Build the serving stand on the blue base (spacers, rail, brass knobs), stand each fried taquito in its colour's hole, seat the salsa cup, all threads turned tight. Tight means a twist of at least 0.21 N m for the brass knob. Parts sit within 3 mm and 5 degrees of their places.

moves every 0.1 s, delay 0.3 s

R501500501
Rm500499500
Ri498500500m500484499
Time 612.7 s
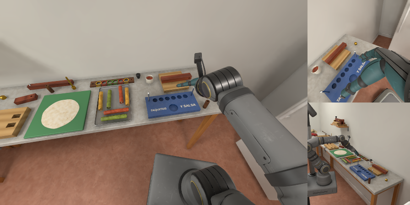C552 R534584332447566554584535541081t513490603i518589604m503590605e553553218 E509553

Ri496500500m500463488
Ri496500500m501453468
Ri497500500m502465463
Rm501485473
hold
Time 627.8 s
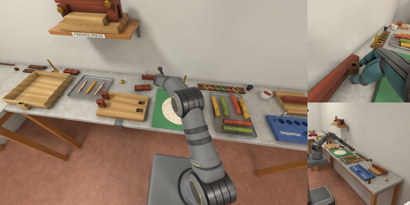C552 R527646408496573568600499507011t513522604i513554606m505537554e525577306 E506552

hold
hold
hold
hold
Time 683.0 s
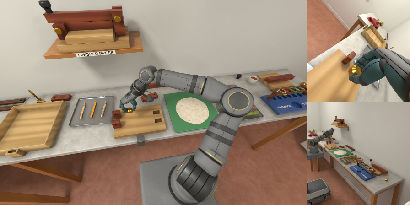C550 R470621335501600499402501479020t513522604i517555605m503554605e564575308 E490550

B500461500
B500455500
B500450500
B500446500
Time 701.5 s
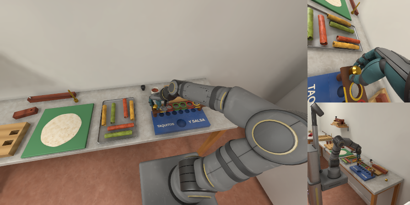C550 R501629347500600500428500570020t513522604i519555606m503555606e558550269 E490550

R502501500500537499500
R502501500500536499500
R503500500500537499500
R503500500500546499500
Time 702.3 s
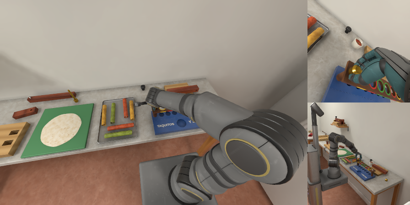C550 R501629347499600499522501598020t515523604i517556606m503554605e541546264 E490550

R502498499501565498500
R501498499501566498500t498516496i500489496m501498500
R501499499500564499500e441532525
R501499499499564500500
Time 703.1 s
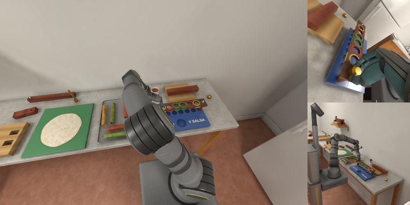C550 R502629347500600501597501476020t511520604i518553605m504553605e498558277 E490550

R500499499500510500500t501499500i500501500m500500499
Rt500498500m500501500
Rt500498500i500501500m500502500
Rt500498500i500502500m500503500
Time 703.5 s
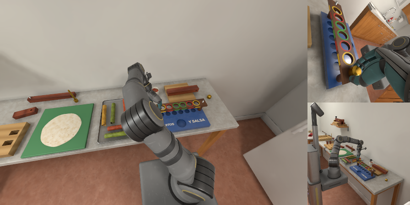C550 R502629347500600500576500435022t511520604i518554606m504554605e493565286 E490550

Rt500495500i500507500m500507500
Rt501497500
Rt501499500
Rt501501500i499502500
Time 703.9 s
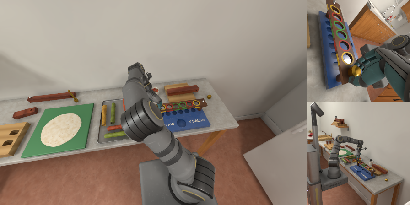C550 R502629347500600500576500435027t511517604i518556606m504557605e493566286 E490550

hold
hold
R501500501500489500500e503495495
R501500501500476500500
R501500500500459500500
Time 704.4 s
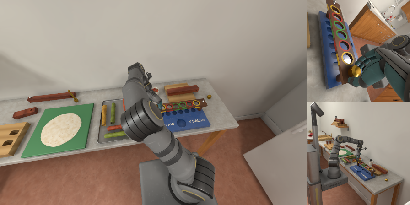C550 R502629347500600500576500435034t512516604i518562606m504562605e493565286 E490550

R501499500500447500500e518475467
R501499500500439500500
R501499500500437500500e543467468
R501500500500436500500
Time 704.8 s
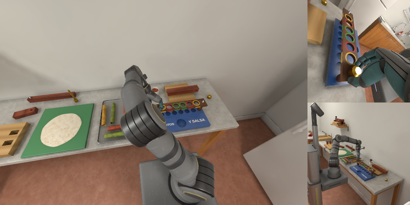C550 R502629347500600500593500463034t512516604i517562606m504562605e494562282 E490550

R501500501500436500500
R501501501500436500500
R501501501500437500500e594489505
R500501501500437500500
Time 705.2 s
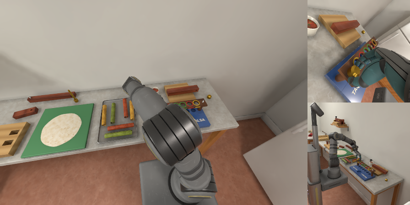C550 R502629347500600500592500540034t512516604i517562606m504562605e508551271 E490550

R500499501500437500500
R500499501500437501500e583522505
R501499501500437501500
R502498502501437501500
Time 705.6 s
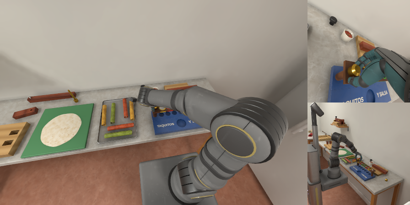C550 R502629347500600499535501594034t512516604i517562606m504562605e539546270 E490550

R501499501501436500500
R501500501500436500500
R500501501499436500500
R500501501499435500500
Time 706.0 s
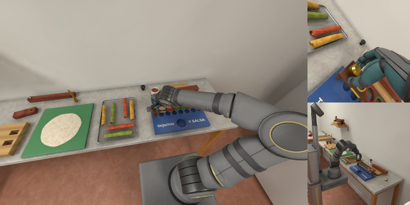C550 R502629347500600500458500591034t512516604i517562606m504562605e568556274 E490550

R499500501500435500500e505566551
R500500500500435500500
R500500500500435500500
R500500500500436500500e467524547
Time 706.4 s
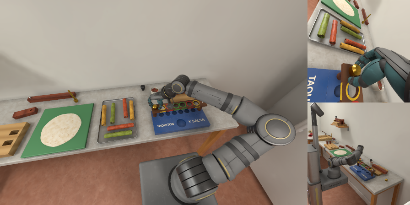C550 R502629347500600499406501534034t512516604i517562606m504562605e587584289 E490550

R500500501500436500500
R500499501500436500500
R500499501500436500500e453487531
R500499500501436500500e452469522
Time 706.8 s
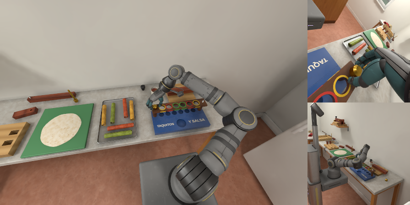C550 R502629347500600499410500456034t512516604i517562606m504562605e580599306 E490550

R500498500501438500500e454458512
R500498500501447500500e461464506
R500497501500460500500e469471501
R501498501500477500500
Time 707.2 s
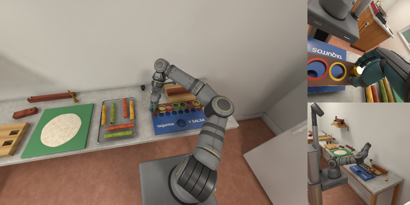C550 R502630347500600499469499405034t512516604i517562606m504562605e564597318 E490550

hold
hold
R501500500501500500500t500503500i500496500m500497500
Rt500505500i500494500m500495500
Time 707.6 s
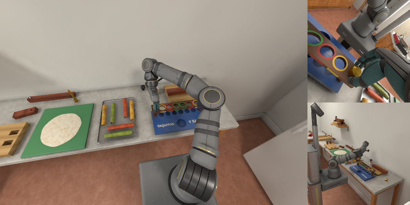C550 R502629347500600499515499401034t512516604i517562606m504562605e553586320 E490550

Rt500505500i500494500m500495500
Rt500505500i500494500m500495500
Rt500499500i500494500m500495500
Rt500501500i500498500m500499500
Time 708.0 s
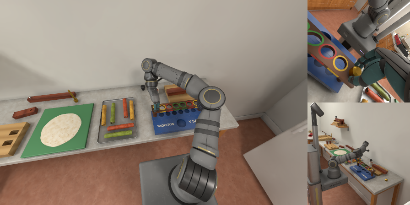C550 R502629347500600500516500401027t512519604i517558606m504559605e552585320 E490550

Rt501507498i500495498m500499499
Rt501514497i500493497m500498498
R500500500500501500500t502517496i500490497m500495498e499496499
R500500500500510500500t501515496e501489495
R500500500500523500500i499489497
R500500500500541500500
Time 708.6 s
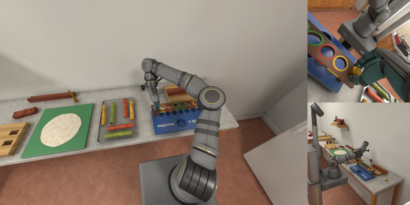C550 R502629347500600500515500401022t512521604i518555605m504556605e552585320 E490550

R500500499500554500500
R500500500500561500500t502513497i499491497
R500500500500563500500t502514496i499490496
R500500500500564500500
